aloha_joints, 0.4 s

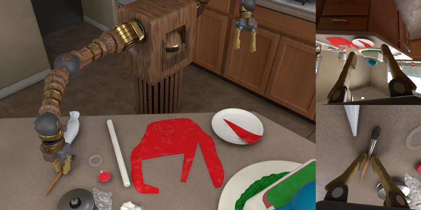R joints 138 83 33 48 -80 -86 26, 311 -765 14, 1 -1 -100, 90 44 0, 11. L joints 162 34 23 128 -22 -11 -8, 443 119 176, 45 -58 -68, 58 77 -27, 64. Torso joints 362. Camera 1001 -973 845, -54 53 -65, 71 71 -1
[2.836, 0.596, 0.400, 2.230, -0.386, -0.195, -0.131, 0.64, 2.412, 1.453, 0.579, 0.837, -1.391, -1.494, 0.451, 0.11, 0.362]

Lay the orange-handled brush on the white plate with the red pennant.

[2.836, 0.594, 0.401, 2.230, -0.385, -0.194, -0.130, 0.64, 2.407, 1.455, 0.577, 0.836, -1.386, -1.493, 0.456, 0.08, 0.362]
